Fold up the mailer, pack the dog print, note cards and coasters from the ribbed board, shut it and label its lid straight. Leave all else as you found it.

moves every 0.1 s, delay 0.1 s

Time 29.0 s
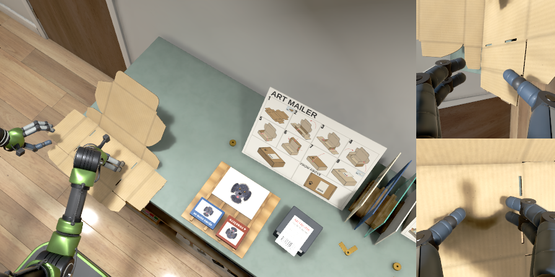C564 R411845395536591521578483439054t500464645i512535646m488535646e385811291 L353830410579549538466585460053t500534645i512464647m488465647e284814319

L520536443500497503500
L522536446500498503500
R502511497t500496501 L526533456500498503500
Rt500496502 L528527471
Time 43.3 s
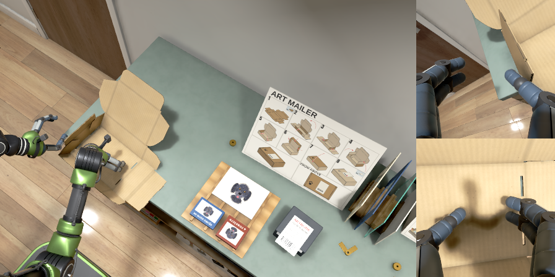C564 R412846395535591522577485438055t500463646i512535646m488535646e385811291 L369818411543547577545563437054t500535645i512464647m488464647e282815322

L518505485t500501501
L492500507t500502500
L471496524t500503500
L461494532499500500500t500503500
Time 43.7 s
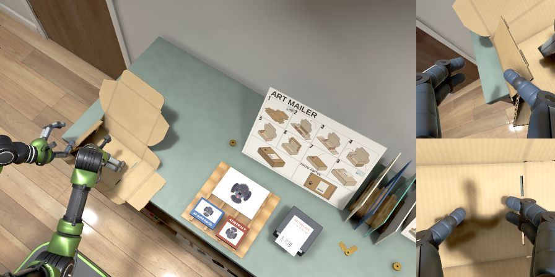C564 R412846395535591522577485438055t500463646i512535646m488535646e385811291 L372819409543547577545562436054t500535646i512464647m488464647e282815323

L459491535496499499500t500503500
L458487536491497498500
L459484536486495496500
L461483534484494495500
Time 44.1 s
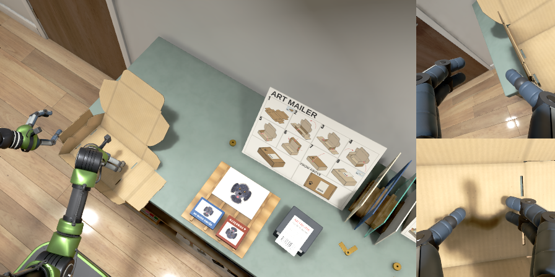C564 R412846395535591522577485438055t500463646i512535646m488535646e385811291 L359816420543551575547558433056t500538646i512464647m488464647e285815323

L472487525487496496500
Lt500499500
L494497505497499500500
hold
